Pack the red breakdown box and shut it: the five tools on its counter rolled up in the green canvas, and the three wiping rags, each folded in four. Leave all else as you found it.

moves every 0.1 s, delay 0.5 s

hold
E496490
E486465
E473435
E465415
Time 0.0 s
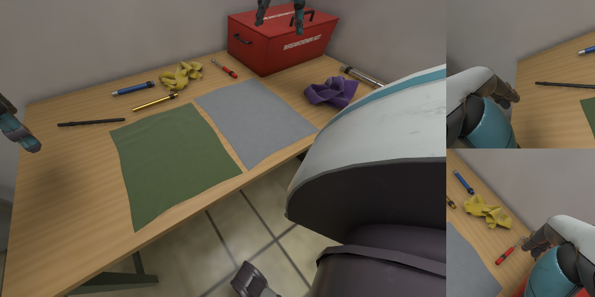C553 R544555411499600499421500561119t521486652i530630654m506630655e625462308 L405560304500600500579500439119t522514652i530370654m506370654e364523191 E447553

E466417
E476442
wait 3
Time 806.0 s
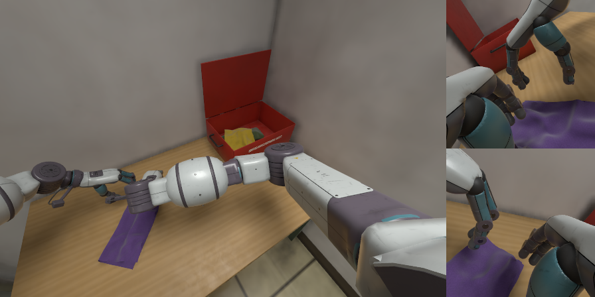C546 R425671345486599507496492600086t521505653i530611654m506611654e548609336 L394669347521598506422520440046t522475653i530409655m506409655e334574235 E488545

R496501479497499499500e492505497 L501501482494482501500t500505500i500495500m500496500
R495501481e491505497 L502501485494484501500t500502500i500498500m500499500
R496500486 L501499489496487501500t500505500i500495500m500495500
R498500491499500500500 L501500493497492501500t500507500i500493500m500493500
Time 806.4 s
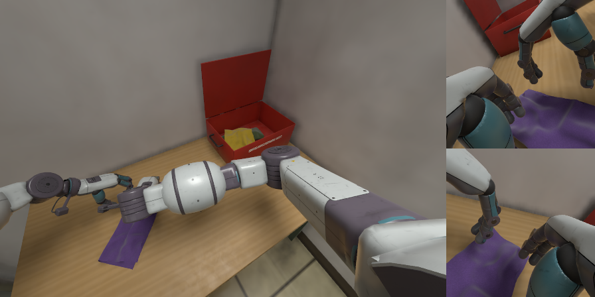C546 R424670337487599505494495600085t521505653i530610654m506611654e545611334 L394669340515599503438512422054t521479653i530405655m506405655e331567228 E488545

L501501496t500509500i500490500m500490500
L500501499499499500500t500508500i500492500m500492500
hold
hold
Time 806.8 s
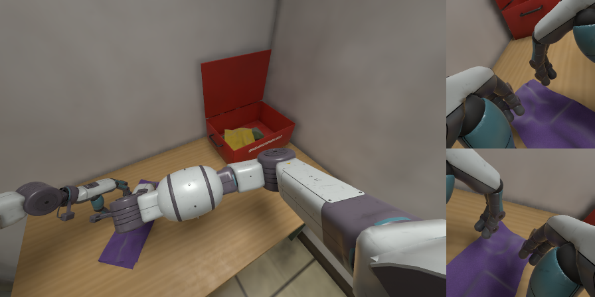C546 R422670329487599502493497600085t521505653i530610654m506611654e543612333 L394669334513599499457504410061t521483653i530401655m506401655e330562223 E488545

hold
hold
L501500499
hold
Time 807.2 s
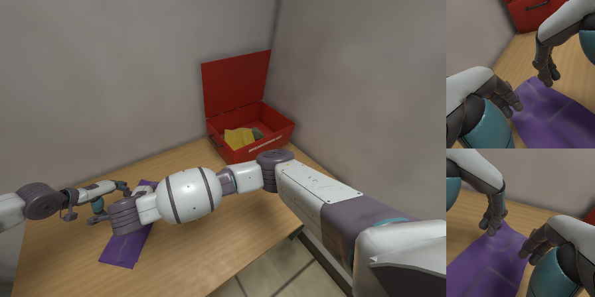C546 R422670327487599501493498600085t521505653i530610654m506611654e542613332 L394669332513599497462502407081t521493653i530391655m505391655e330562221 E488545

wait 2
R499506500500499500500 L501507499500499500500
R497513501500498500500 L503514498500498500500
R496523501500497500500 L506522497500497499500
R496527502500497501500e502506496 L506524497500497499500
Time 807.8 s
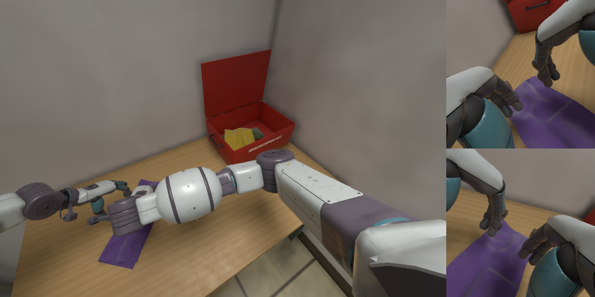C546 R422670327487599501493498600085t521505653i530610654m506611654e542613332 L394669332513599497462502407083t521494653i530390655m505390655e330562221 E488545

R497527501 L505526497500498499500
R499522501500498501500 L502523499
R500517499 L501517500500499500500e502506508
R501513500 L501511500
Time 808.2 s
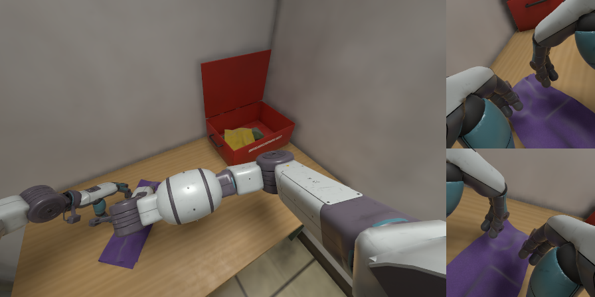C546 R421674327487599501492498600085t521505653i530610654m506611654e542614332 L395673331513599497464502407083t521494653i530390655m505390655e330563222 E488545

R500508500 L500507500
R500506500 L500507499
hold
R500503500
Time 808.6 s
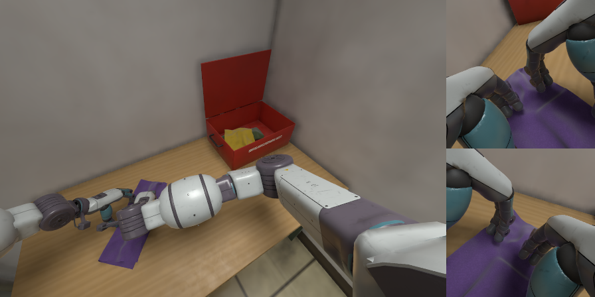C546 R420684327487599500488498599085t521505653i530610654m506611654e542617330 L396682331514599498466502406083t521494653i530390655m505390655e331567225 E488545

hold
Rt501501501
Rm500499501
hold
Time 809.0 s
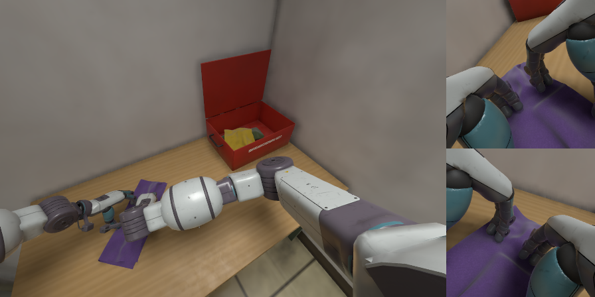C546 R420686328486599500488498599085t521505653i530610654m506611654e542618329 L396685331514599498467502406084t521494653i530390655m505390655e331569227 E488545

Lm501500499
L499501501
Rm500498500 L499502501
L500502501
Rt501501500 Lm500500501
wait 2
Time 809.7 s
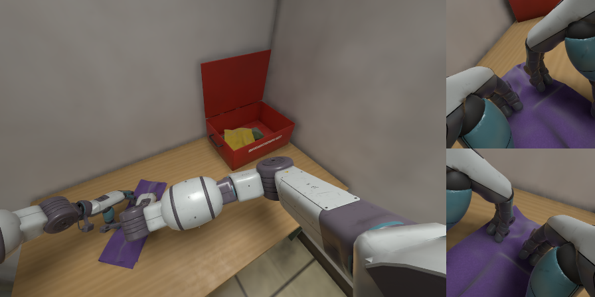C546 R420686328486599500488498599085t521506654i530610654m506611655e542618329 L396685331514599498467503406084t521494653i530390655m506390654e331569226 E488545

Ri500497500m500498500 Lt500497501m499502501
Rt500504500i500494500m500495500 Lt500494500i500504499m499505500
Ri500493500 Lt500495500i500504500
Ri500494500m500495500 Li500504500m500505500
Rt500504500i500494500m500495500 Lt500496500i500506500m500505500
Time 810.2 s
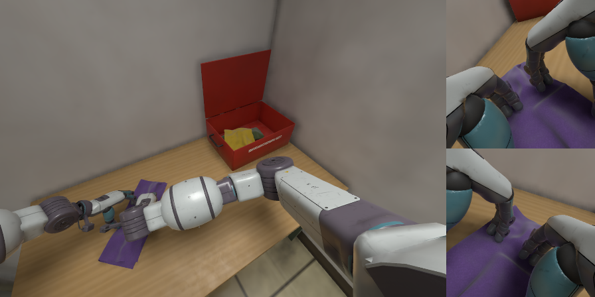C546 R420686328486599500488498599084t521506653i530610654m506611654e542618329 L396685331514599498467503406084t521495653i530390655m506390654e331569227 E488545

Rt500504500i500494500m500495500 Lt500496500i500505500
Rt500504500i500495500m500495500 Lt500495500i500505500m500505500
Rt500505500i500495500m500495500 Lt500495500i500505500m500505500
Rt500505500i500495500m500495500 Lt500495500i500505500
Rt500505500i500496500m500495500 Lt500496500i500505500m500504500
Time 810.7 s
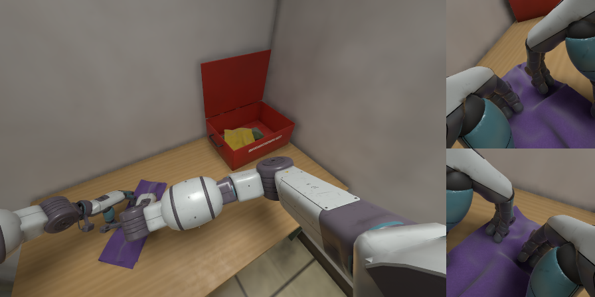C546 R420686328486599500488499599078t521507653i530603654m506607654e542618329 L396685331514599498467503406076t521491653i530394655m506394654e331569227 E488545

Rt500505500i500496500m500496500 Lt500496500i500505500m500504500
Rt500506500i500496500m500496500 Lt500496500i500505500m500504501
Rt500506500i500496500m500496500 Lt500496500i500505500m500504501
Rt500506500i500496500m500496500 Lt500495500i500505500m500505500
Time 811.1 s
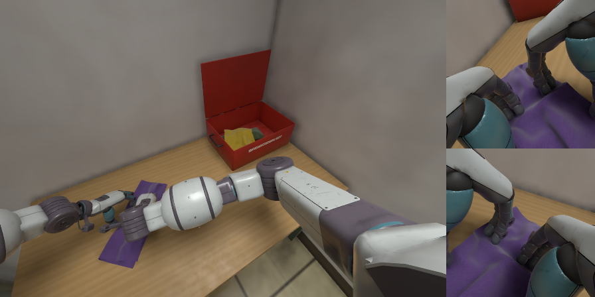C546 R420686328486599500488499599070t521509653i530596654m506602654e542618329 L396685331514599498467503406066t521487653i530401655m506399654e331569227 E488545

Rt500506500i500496500m500496500 Lt500496500i500505500m500505500
Rt500506500i500496500m500496500 Lt500496500i500505500m500505500
Rt500506500i500496500m500496500 Lt500496500i500505500m500505500
Rt500506500i500496500m500496500 Lt500496500i500505500m499505500
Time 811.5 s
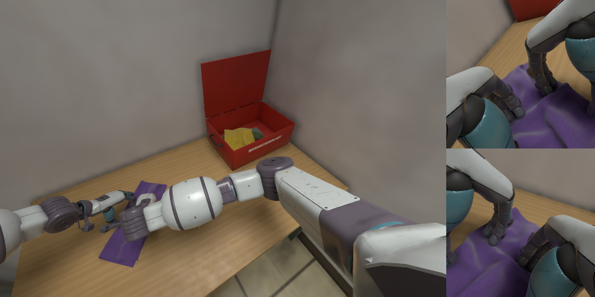C546 R420686328486599500488499599062t521512653i530591654m506598654e542618329 L396685331514599498467503406057t521483653i530407655m506402654e331569227 E488545

Rt500506500i500496500m499496500 Lt500495500i500505500m499505500
Rt500506500i500496500m499496501 Lt500495500i500505500m500504500
Rt500506500i500496500m500496501 Lt500495500i500506500m500504500
Rt500506500i500495500m500496500 Lt500495500i500506500m500504500
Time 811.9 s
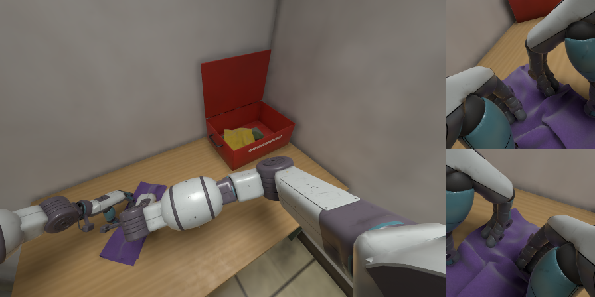C546 R420686328486599500488499599053t521517653i530587654m506594654e542618329 L397685331514599498467503406048t521478653i530413655m506407654e331569227 E488545

Rt500506500i500495500m500495500 Lt500495500i500506500m500504501
Rt500506500i500495500m500495500 Lt500495500i500506500m500504501
Rt500506500i500495500m500496500 Lt500495500i500506500m500504501
Rt499506500i500495500m500495500 Lt500495500i500507500m500505500
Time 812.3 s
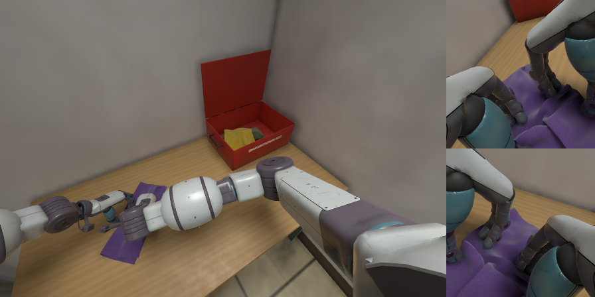C546 R420686328486599500488499599044t522521653i530582655m506590654e542618329 L396685331514599498467503406037t522473653i530419655m506412654e331569227 E488545

Rt499506500i500494500 Lt500495500i500507500m500505500
Rt499506500i500494500m500496501 Lt500495500i500507499m500505500
Rt500507499i500494499m500496500 Lt499494500i500508499m499505500
Rt500507499i500493499m500495500 Lt499494500m499505500
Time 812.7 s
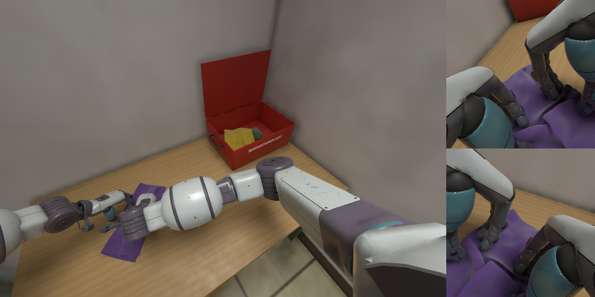C546 R420686328486599500488498599033t522527653i530577655m506584654e542618329 L397685331514599498467503406026t522468653i530426655m506416655e331569227 E488545

Rt500506500i500494500m500495500 Lt499494499m500505500
Ri500494500m499496500 Lt500492499m500499500
Rt500505500i500494499m499495500 Lt500492499m500499500
Rt500507500i500496499m500495500 Lt501492498i499505498m500502499
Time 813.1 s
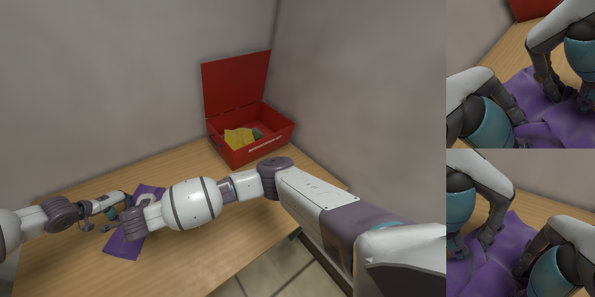C546 R419686328486599500488498599022t521533654i530571655m506579654e542618329 L397685331514599498467503406014t522462654i530434655m506422654e331569227 E488545

Rt500503499m500495500 L498503500t502482494i499513495m500507498
Rm500494500 Lt503472489i498521491m500511497
Rt500506498i499495498m500499499 Lt503469488i498522490m500509497
Rt500517496i499489496m500497498 Li497522490
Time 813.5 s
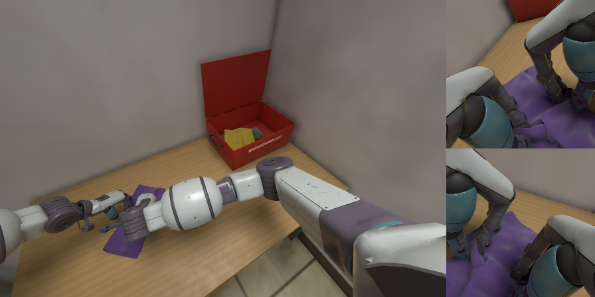C546 R419686328486599500488498599011t522538654i530566656m506574654e542618329 L397685331514599498467503406007t521459654i530437655m506425654e331569227 E488545

Rt502528492i498483493m501494496 Lm500505498
Rt503534487i498478490m501490495 Lt504470488
Rt503532488 Lm501505498
Rt503531488i500477490 Lm501505498
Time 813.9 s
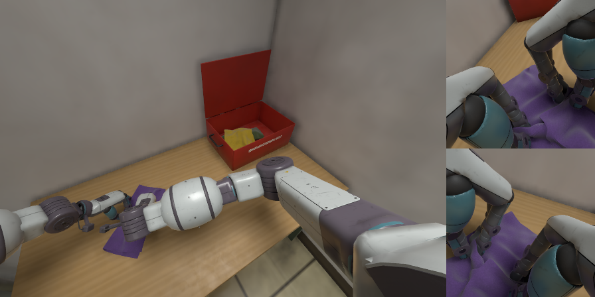C546 R419686328486599500488498599009t522538654i531564655m506570655e542618329 L396685331514599498467503406001t521456653i531437655m506430653e331569227 E488545

hold
hold
hold
hold
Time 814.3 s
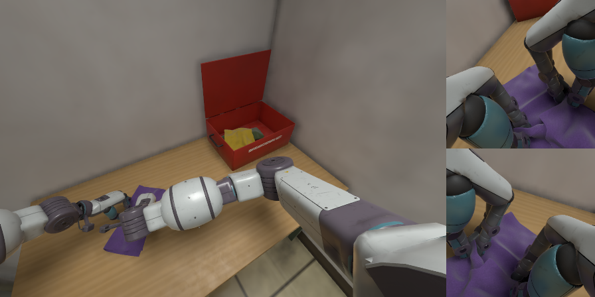C546 R419686328486599500488498599003t522543653i530563655m506569654e542618329 L397685331514599498467502406000t520455653i531437655m506432652e331569227 E488545

Rt503532488
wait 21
R501503500 L499500501
R501500500 L499497501
R501497501 L499494501m500505498
R501493501e499495504 L499491501
R501490500e499493504 L500489500
R500489499m500492497e499494503 L500488499
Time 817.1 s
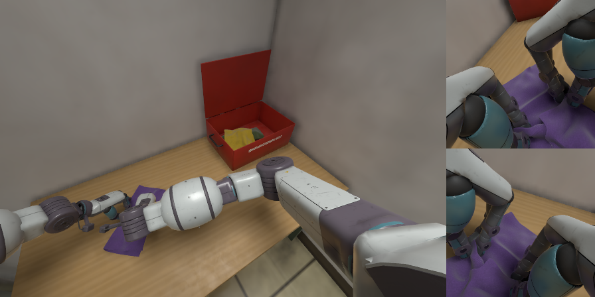C546 R419686328486599500488498599002t522543654i529563655m506568653e542618329 L396685331514599498467502406000t520455653i531437655m506432652e331569227 E488545

R500486500e499494503 L501485499
R500482500e499493505 L500482499
R500478500m500492496e499492506 L500479501
R500477500e499491506 L500477500
